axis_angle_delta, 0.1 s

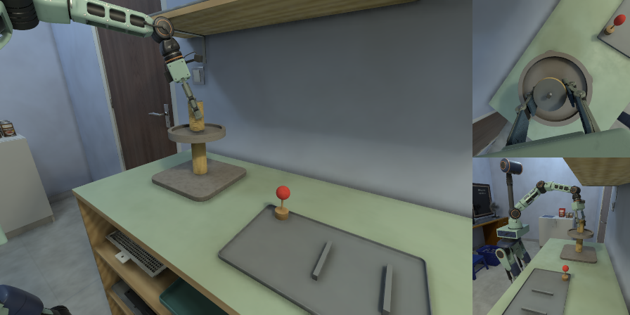R 666 -34 1113, 26 -21 -94, -64 -77 0, 56. Base. Camera 96 -641 1232, 75 56 -35, 59 -80 -1

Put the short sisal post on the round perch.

position: 0.0 -0.1 0.0; rotation: -0.14 -0.10 -0.98 4.0; gripper: 6.9
base: 0.0 0.0 0.0
